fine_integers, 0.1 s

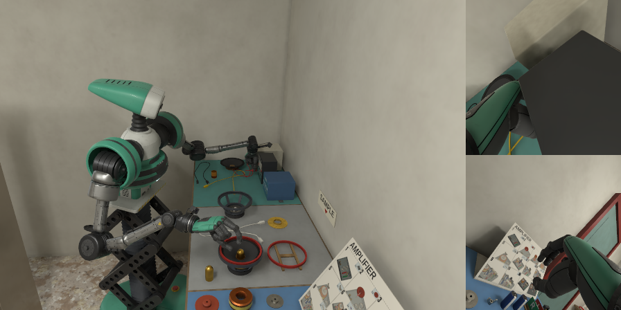R 534 -321 237, 76 -17 -63, 65 7 76, 29, tips 15 25 124, 23 68 125, 6 69 126, -10 40 66, -21 39 59. L 415 651 48, 11 -12 -99, 31 -94 15, 7, tips 14 -34 125, 23 -56 125, 6 -56 125, -10 -42 56, -22 -41 51. Base. Camera 731 -1120 886, -23 89 -38, 97 26 2
53388,-32090,23679,16525,16382,5978,2882,1459,2498,12444,2332,6841,12542,600,6919,12560,-969,4023,6580,-2144,3904,5940,41510,65139,4837,29612,4864,1297,721,1404,-3351,12463,2256,-5591,12503,599,-5554,12501,-996,-4236,5614,-2179,-4146,5104,0,0,0

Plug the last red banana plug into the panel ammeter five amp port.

53431,-32078,23659,16526,16385,5973,2917,1467,2471,12449,2331,6858,12545,597,6934,12565,-971,4025,6582,-2126,3904,5951,41808,65226,4805,29664,4837,1748,0,2204,-8101,9463,1856,-3291,11303,449,-3254,11101,-1008,-4261,5603,-2139,-4148,5096,7,-2,-4
